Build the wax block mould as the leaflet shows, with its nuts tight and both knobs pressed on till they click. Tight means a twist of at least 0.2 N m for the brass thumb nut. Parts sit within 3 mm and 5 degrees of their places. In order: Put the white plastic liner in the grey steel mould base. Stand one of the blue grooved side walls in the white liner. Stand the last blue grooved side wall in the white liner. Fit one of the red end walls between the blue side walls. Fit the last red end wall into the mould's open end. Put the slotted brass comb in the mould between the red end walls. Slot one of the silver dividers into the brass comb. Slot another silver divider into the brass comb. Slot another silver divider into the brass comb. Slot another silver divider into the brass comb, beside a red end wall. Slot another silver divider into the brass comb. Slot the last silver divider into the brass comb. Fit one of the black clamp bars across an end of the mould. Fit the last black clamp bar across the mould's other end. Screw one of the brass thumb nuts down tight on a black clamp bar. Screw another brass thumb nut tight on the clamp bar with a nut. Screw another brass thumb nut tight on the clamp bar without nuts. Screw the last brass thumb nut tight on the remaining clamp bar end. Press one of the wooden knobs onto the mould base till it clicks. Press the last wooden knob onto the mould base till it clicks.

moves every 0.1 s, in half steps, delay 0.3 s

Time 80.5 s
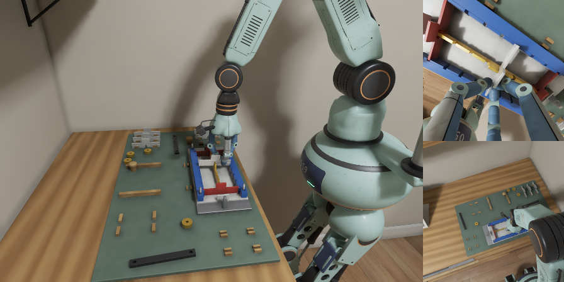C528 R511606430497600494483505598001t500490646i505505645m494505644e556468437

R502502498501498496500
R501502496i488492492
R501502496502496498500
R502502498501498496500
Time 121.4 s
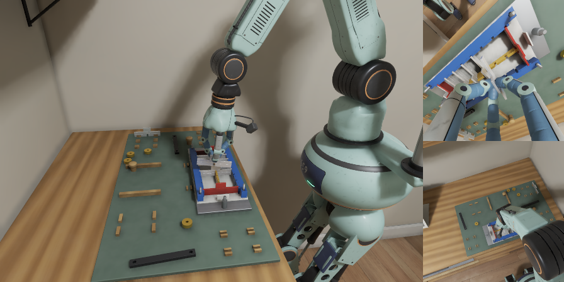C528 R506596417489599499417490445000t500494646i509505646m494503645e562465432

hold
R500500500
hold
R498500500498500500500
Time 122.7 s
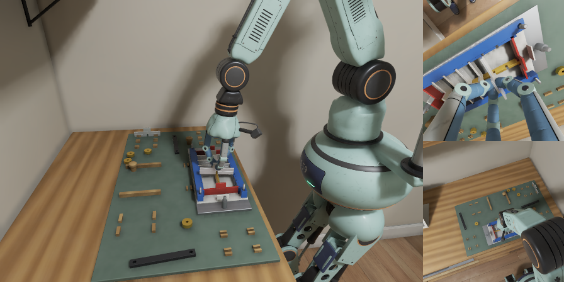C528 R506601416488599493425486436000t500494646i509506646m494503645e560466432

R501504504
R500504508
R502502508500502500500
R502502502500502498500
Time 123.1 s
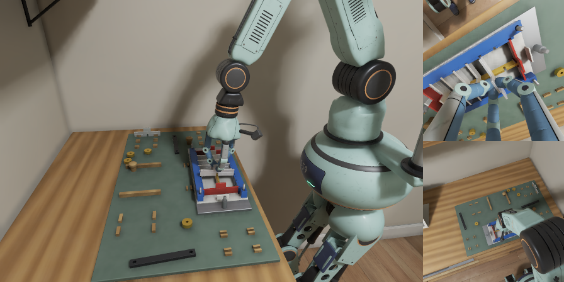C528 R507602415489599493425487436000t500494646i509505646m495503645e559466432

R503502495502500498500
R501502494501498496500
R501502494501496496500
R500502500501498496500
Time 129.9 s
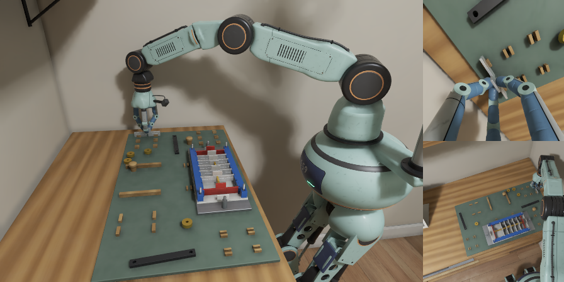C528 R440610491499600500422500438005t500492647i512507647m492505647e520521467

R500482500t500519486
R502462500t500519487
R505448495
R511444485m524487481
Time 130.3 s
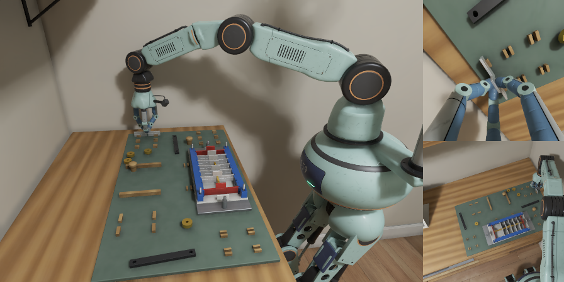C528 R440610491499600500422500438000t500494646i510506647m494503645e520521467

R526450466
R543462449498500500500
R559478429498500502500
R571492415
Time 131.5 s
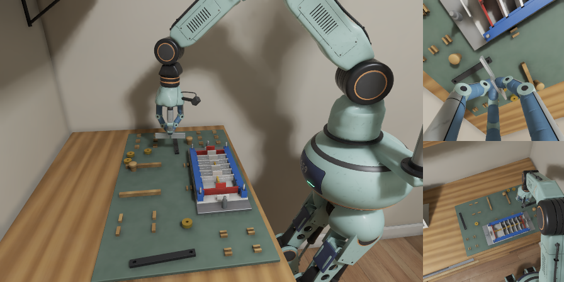C528 R470595455495600499422496438000t500494645i509505646m494503644e542479448

R574500410498500502500
R574500412
R574500412498500502500
R569504417498500502500
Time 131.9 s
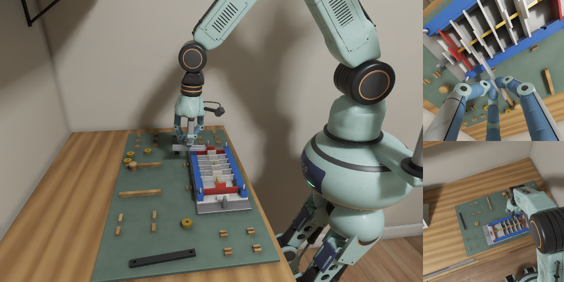C528 R487594435493600499422493438000t500494646i509505646m494503644e552470439

R558512431
R541520451
R521522473
R506520491498500500500
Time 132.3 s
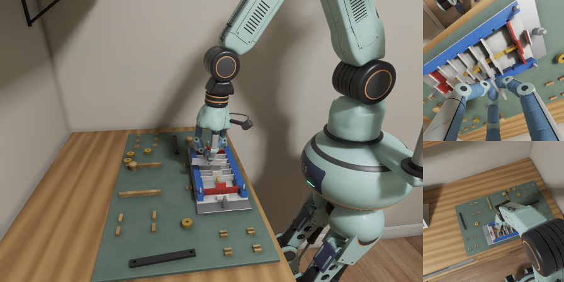C528 R504595413490599499422491438000t500494646i509505646m494503644e563465430

hold
hold
R500500500
hold
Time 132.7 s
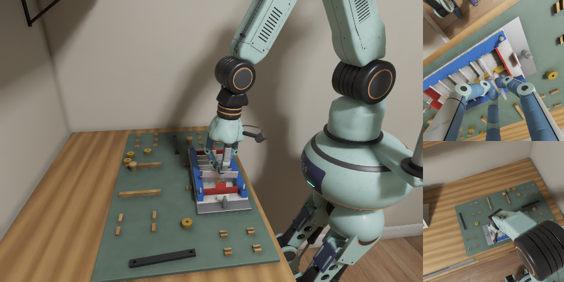C528 R508599408490599498422491438000t500494646i509505646m494503644e562466428

R500502500500498500500t500520486i473484479
R498504500494494499500
R498506498490492500500t500520487
R498506498
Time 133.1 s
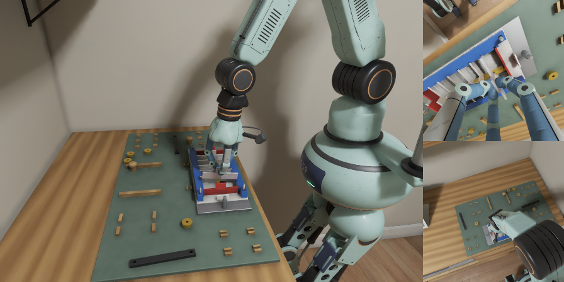C528 R508600408490599498422490438000t500494645i509505646m494503644e561466428

R498508500498498500500
R498506502
R499504506
R499502506
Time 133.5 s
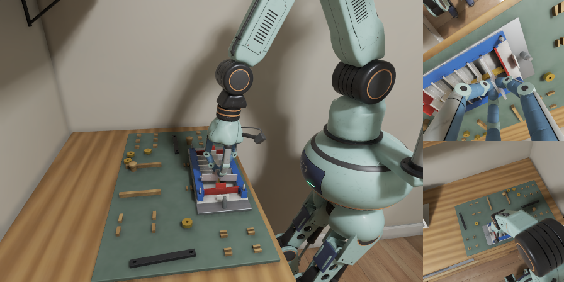C528 R508601408490599493425487435000t500494645i509506646m494503644e560467428

R499502506
R500502500
R501502496
R501502494500500498500
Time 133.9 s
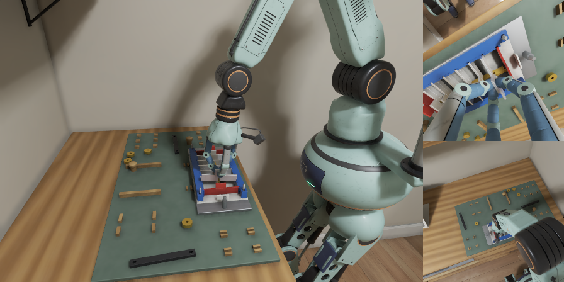C528 R507602409490599493425487435000t500494645i509506646m494503644e559467429

R501502494
R502504498
R503504504500500498500
R502502508501502496500
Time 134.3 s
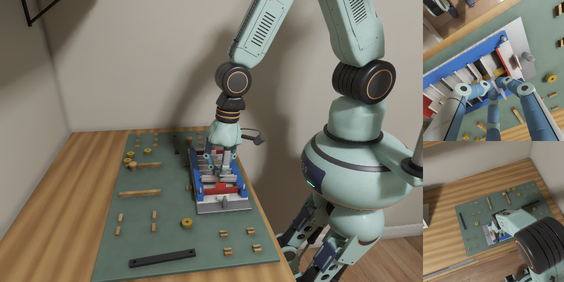C528 R508602408490599493425488435000t500494645i509506646m494503644e559467429

R499502506501502496500
R500502500501500496500
R501502494499498496500
R501502494499496496500
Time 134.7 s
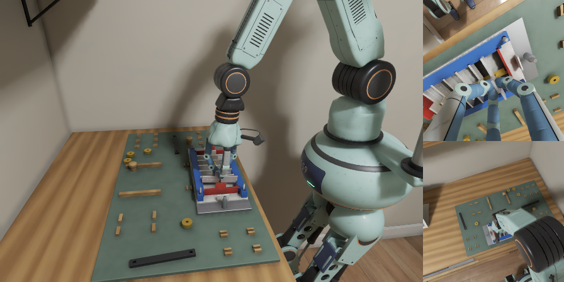C528 R508603409493599493424490436000t500494645i509506646m494503644e558468429

R499504494
R498504500502502498500
R497504505501504496500
R496504503501502496500
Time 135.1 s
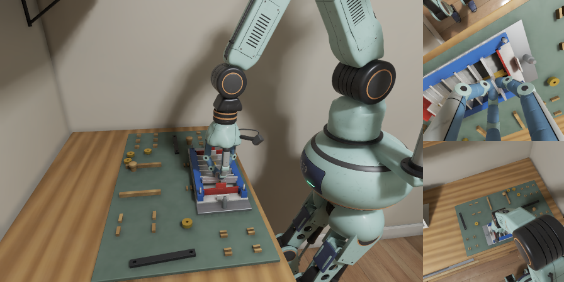C528 R508603408495600493425492434000t500494646i509506646m494502644e557468428

R498504498501500496500
R498504498
R496506499500500498500
R496506499
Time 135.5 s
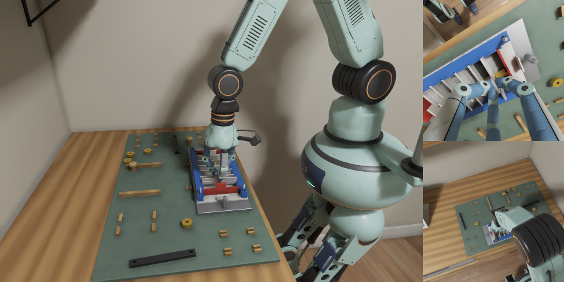C528 R507604408498600494424494435000t500494646i509506646m494502644e555470428

R496504501
R498502500
R502504500
R502506500
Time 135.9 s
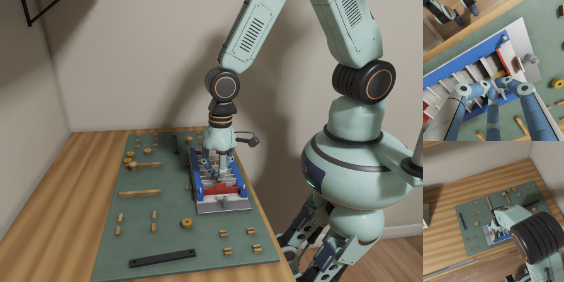C528 R507606408499600494424496435000t500494646i509506646m494502644e554471427

R500510500
R500508500
hold
hold
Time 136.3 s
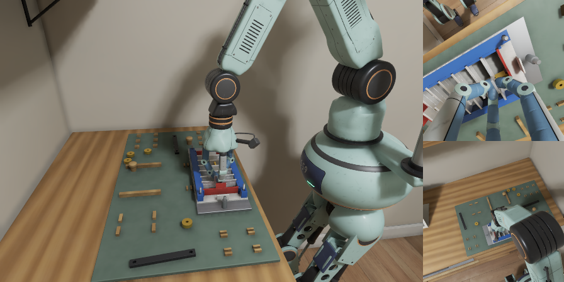C528 R507607408499600494424495435000t500494646i509506646m494502644e553471427

R500502500t500514491i480488487m517491488
R500500500t500504498i494496497m505497497
Rt500499500i501501500m499501500
R500496500t500497500i503502500m497502500
R500480500t500496500i503502500m497502500
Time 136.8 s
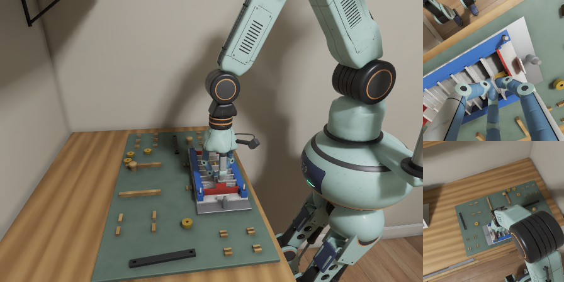C528 R507607408499600494424495435000t500494646i509506646m494502644e553471427

R500462500
R500452500
R500456500t500497500m498502501
R500472500m498502501
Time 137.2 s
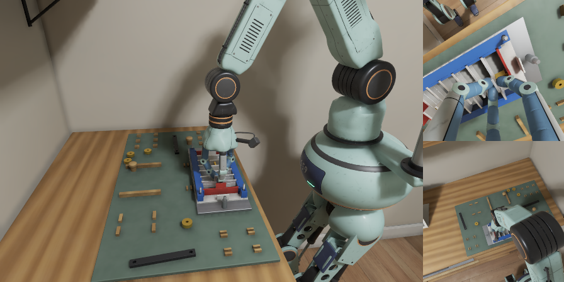C528 R507604408499600494424495435007t500489646i513508647m491504645e556469428

Rt500497500m498502501
Rm498502501
hold
R500500500t500499501m498501501
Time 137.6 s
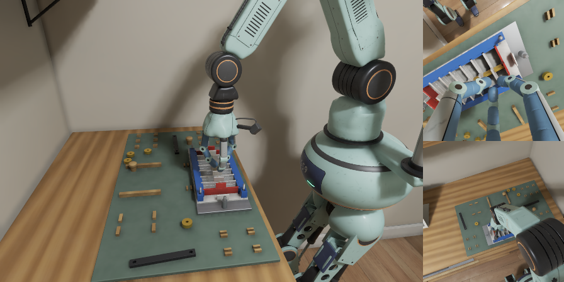C528 R507596408499600494424495435011t500487646i513508647m489506645e560466429

Rt500490504i508504503m491505504
Rt500472506i527515506m473516506
Rt500453504i545526503m455526503
Rt500450498i548527497m452528497
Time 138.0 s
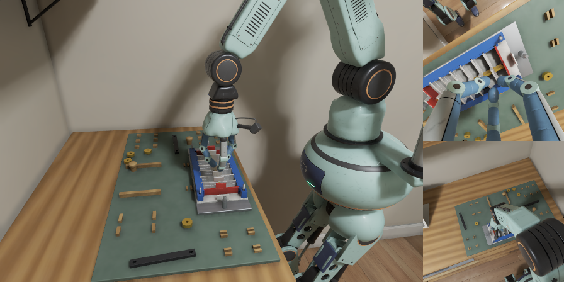C528 R507596408499600494424495435015t500484647i513508647m487507647e560466429

Rt500464495i533519494m466519494
Rt500479494
Ri506504497
hold
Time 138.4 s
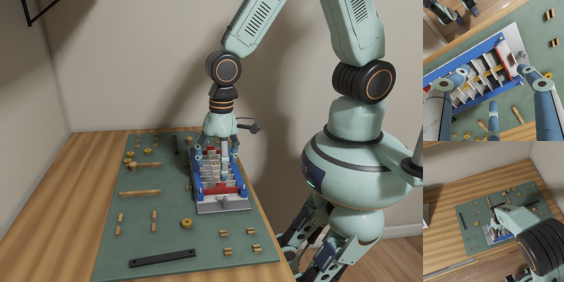C528 R507596408499600494424495435123t500431651i561535651m439535651e560466429

hold
R496500493500496500500t500506501i495497500m505498500
R493500483500490500500t500514500i490494500m510495499
R491502473500486502500i490494500m509495499
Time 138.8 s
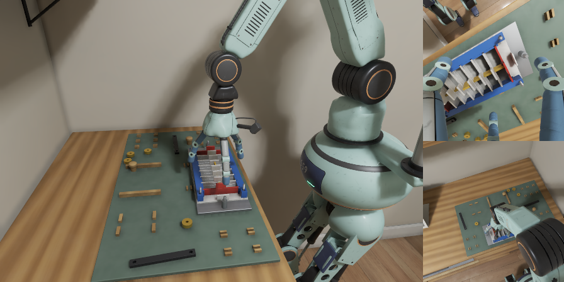C528 R507596408499600494424495435142t500417646i571541647m429540647e560466429

R485500466500482502500t500509499i491495499m508495499
R481500455502476502500t500506500i491495500m510494500
R479502445502472502500t500505500i490494500m510494500
R478502439502468502500t500505500i490494500m510494500
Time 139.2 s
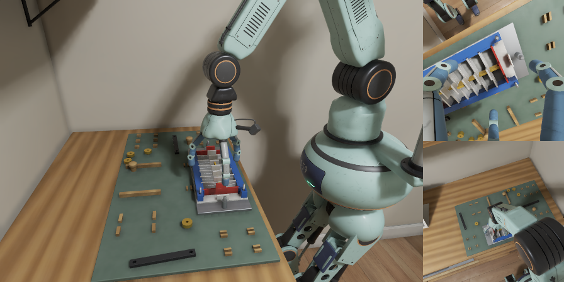C528 R506596405499600494428495431125t500430647i561535647m438536647e559467428

R475500436500468502500t500506500i490494500m510494500
R475500436500466500500t500507500i490494500m510494500
R475502438500466500500t500508500i490494498m510494498
R475502436500466502500t500509500i490494494m510494494
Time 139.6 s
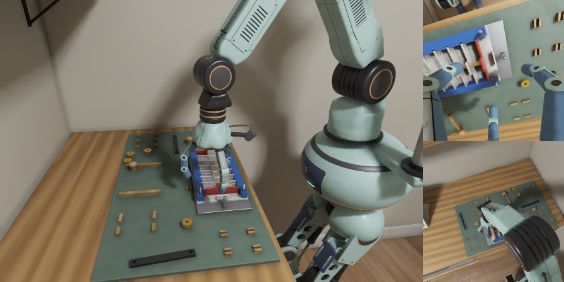C528 R500596392499600496447496415100t500438647i548528647m451528647e555472420

R475502436500466502500t500509500i490494490m510494491
R475502436502466502500t500509500i489494488m511494488
R475502438502468502500t500512494i490495492m510494492
R475504436500468502500t500512491i492495496m509495496
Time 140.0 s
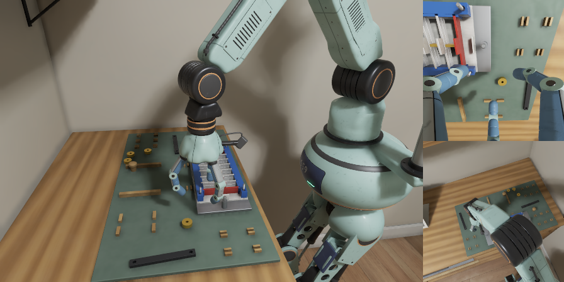C528 R496597379500600497468497405076t500447647i537521644m463521644e552476415

R475506438500466500500t500512488i498499499m503499499
R476510442500468500500t500511491i497498499m503499499
R479516447500472502500t500509495
R483522456500478502500i499500500m501499500
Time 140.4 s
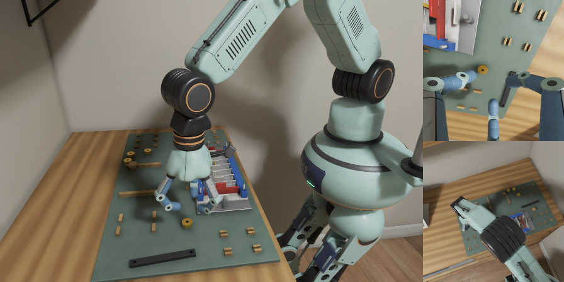C528 R490597365500600499493499400047t500461641i524514633m475514633e548483407

R487524466500484500500t500497503i495497498m506496498
R491526475500488500500t500494502i499500500m500499500
R492528481500490500500t500503499
R495532487500492500500i502501501
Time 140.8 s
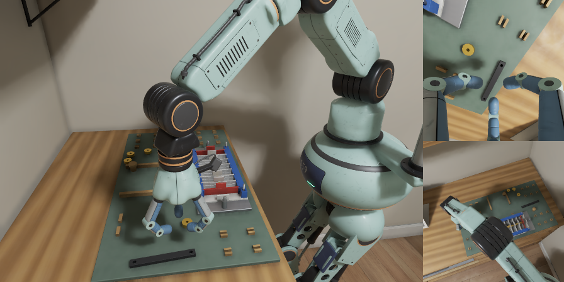C528 R486600354500600500514500401036t500473633i522513633m478513633e544492399

R496534491498494500500t500505498
R497528495m500501500
R498522498
R500514500500500502500
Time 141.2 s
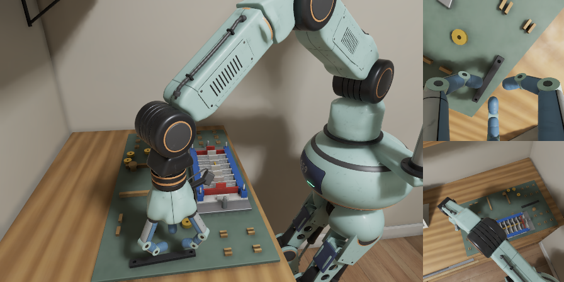C528 R484608349501600500523500403034t500474633i521512632m478512632e541500395

R500508500
R500504500
R500502500
hold
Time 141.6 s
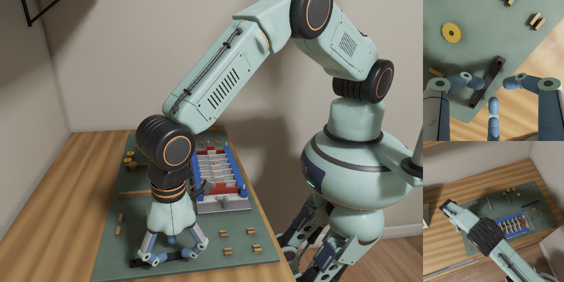C528 R483612348500600500523500403034t500475632i522513633m479513632e541502394

hold
R502510502
R503520504500500498500
R503526504
